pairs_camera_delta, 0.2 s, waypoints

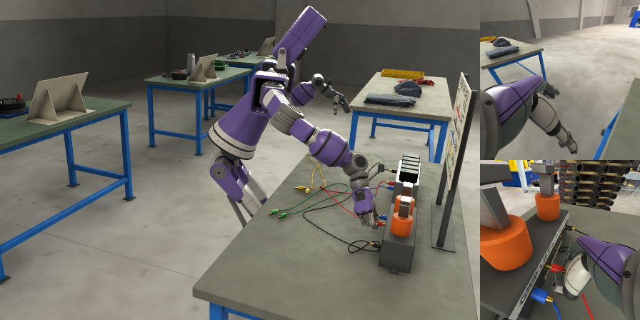R 465 225 1436, 45 87 23, -37 41 -83, 3, tips 19 34 106, 19 59 108, 7 45 63, -10 44 55. L 575 -271 2368, 28 96 -7, -80 19 -57, 96, tips 15 12 123, 21 -106 124, 4 -106 125, -13 -107 122. Base. Camera 739, 3 -94 -35

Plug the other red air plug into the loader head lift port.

R: position x=+3 y=-1 z=-1 rotation rx=-0.1 ry=+0.5 rz=+0.1 grip=-3 thumb thumb_x=+1 thumb_y=+9 thumb_z=-4 index index_x=+2 index_y=-10 index_z=-6 middle middle_x=+0 middle_y=+0 middle_z=+0 ring ring_x=+0 ring_y=-1 ring_z=+0 | L: position x=+0 y=+0 z=+0 rotation rx=-0.2 ry=+0.1 rz=-0.3 | base forward=+0 left=+0 turn_left=+0.0
